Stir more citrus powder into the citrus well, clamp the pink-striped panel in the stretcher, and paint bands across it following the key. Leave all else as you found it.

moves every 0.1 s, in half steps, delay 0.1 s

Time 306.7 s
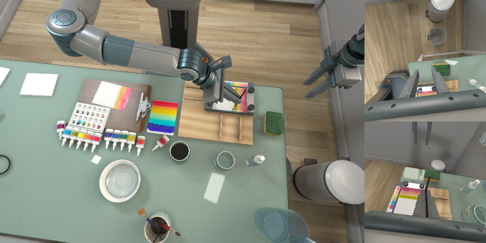C572 R551662323571570492488500401005e421606350 L610653328500600500491500400040e646596404

R504506545
R506506559
R505506563
R506506565
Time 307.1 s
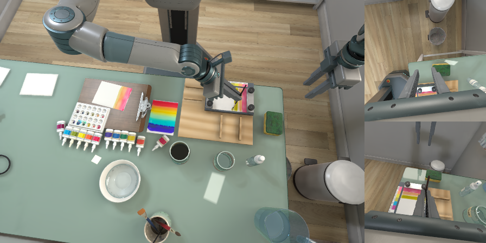C572 R552662328571570490488498401005e421602351 L610653328500600500491500400040e646596404

R506506565e512480502
R506506565e512482502
R506506565
R506506565
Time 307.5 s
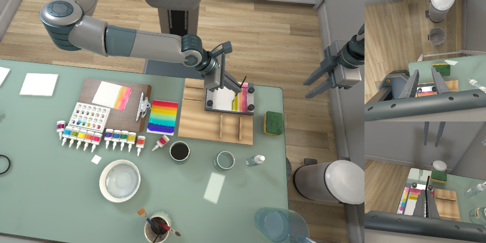C572 R553662335571570490488498401005e422599351 L610653328500600500491500400040e646596404

R506506565
R506506565
R506506562
R504506558
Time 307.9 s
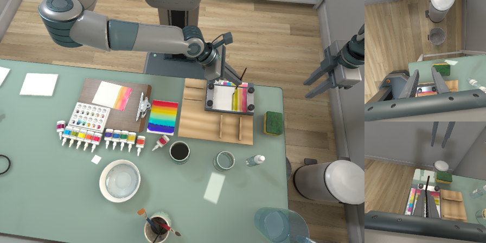C572 R554662344571570490488498401005e423597351 L610653328500600500491500400040e646596404

R504506545
hold
R500500518
R498496512
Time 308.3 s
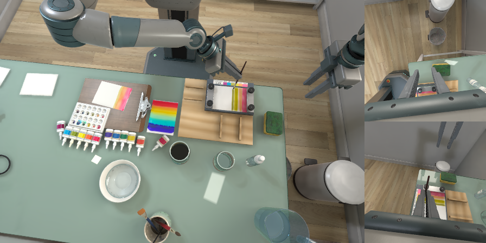C572 R554662349571570490488498401005e424597351 L610653328500600500491500400040e646596404

R492496509
R486496507
R486496504500500500500
hold
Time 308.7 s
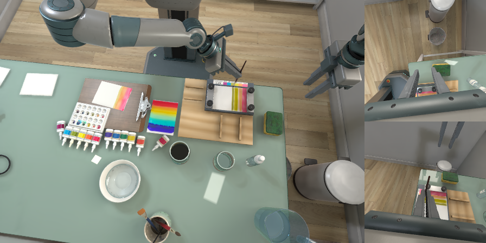C572 R554662350570571492488500401005e423597351 L610653328500600500491500400040e646596404

hold
hold
hold
R497504503
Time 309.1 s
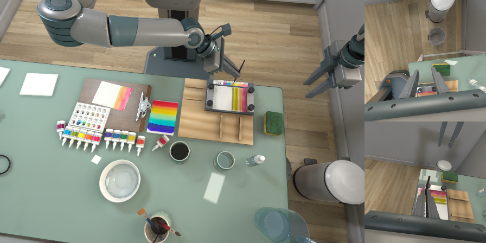C572 R553662350570571492488500401005e422597351 L610653328500600500491500400040e646596404

R497508503
hold
R497506500
R497506487e503498500
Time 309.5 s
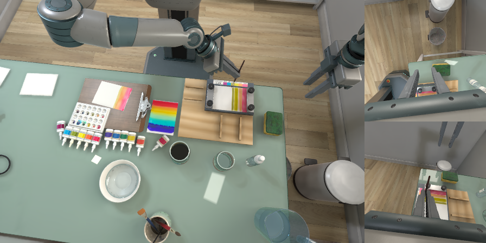C572 R553662350571570491488500401005e422597351 L610653328500600500491500400040e646596404

R496506473
R493506458
R492506447
R490506440
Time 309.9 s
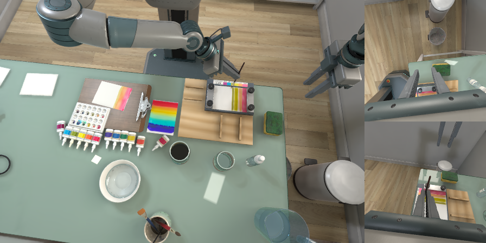C572 R552662348571570493489502401005e421597351 L610653328500600500491500400040e646596404

R490506440
R490506440
R490506440
R490506440
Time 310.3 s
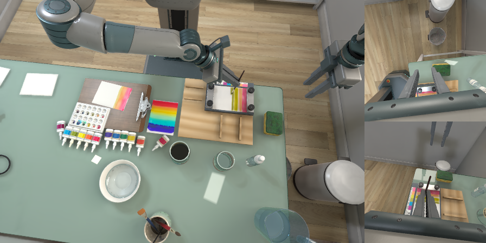C572 R552662340571570493489502401005e420599351 L610653328500600500491500400040e646596404

R490506440
R490506443
R490506443
R490506443
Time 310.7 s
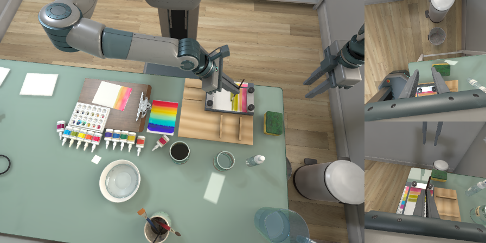C572 R550662331571570493489502401005e420603351 L610653328500600500491500400040e646596404

R491506448
R492506462
hold
R496500489
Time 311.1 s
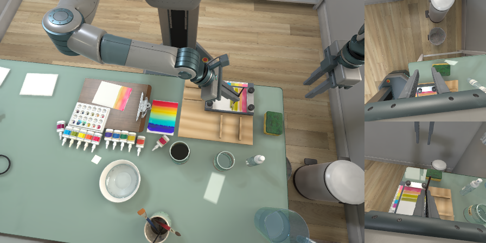C572 R550662325571570493489502401005e420606350 L610653328500600500491500400040e646596404

R497494495
R498482499
R499472502
R499470504e507480501
